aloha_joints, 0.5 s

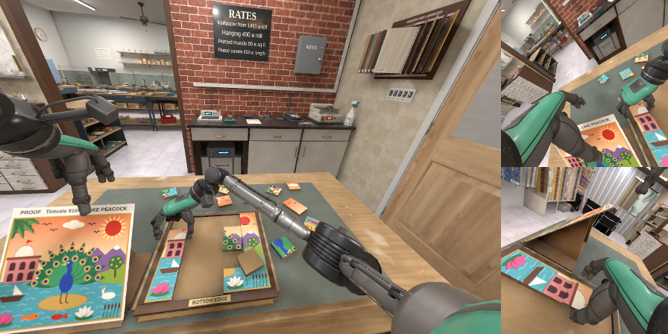R joints 62 17 -48 74 84 -72 -37, 546 35 43, -13 19 -97, 24 96 16, 67, tips 15 6 125, 24 88 126, 6 88 125, -10 41 65, -22 39 59. L joints 98 49 -65 113 67 -95 58, 514 148 249, -1 0 -100, -100 0 1, 94, tips 15 8 124, 23 -102 125, 7 -101 125, -10 -40 66, -21 -39 59. Torso joints 236. Base. Camera 148 -34 465, 82 -34 -47, -36 -93 5
[1.703, 0.858, -1.141, 1.970, 1.165, -1.653, 1.005, 0.98, 0.015, 0.008, 0.124, 0.023, -0.102, 0.125, 0.007, -0.101, 0.125, -0.010, -0.040, 0.066, -0.021, -0.039, 0.059, 1.087, 0.304, -0.841, 1.283, 1.458, -1.261, -0.643, 0.70, 0.015, 0.006, 0.125, 0.024, 0.088, 0.126, 0.006, 0.088, 0.125, -0.010, 0.041, 0.065, -0.022, 0.039, 0.059, 0.236, 0.000, 0.000, 0.000]

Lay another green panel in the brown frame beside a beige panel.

[1.703, 0.856, -1.142, 1.969, 1.164, -1.654, 1.005, 0.98, 0.015, 0.008, 0.124, 0.023, -0.101, 0.125, 0.007, -0.101, 0.126, -0.010, -0.040, 0.065, -0.021, -0.039, 0.059, 1.104, 0.356, -0.812, 1.316, 1.469, -1.298, -0.634, 0.76, 0.015, 0.003, 0.125, 0.024, 0.090, 0.126, 0.006, 0.091, 0.125, -0.010, 0.041, 0.065, -0.021, 0.039, 0.059, 0.236, 0.000, 0.000, 0.000]
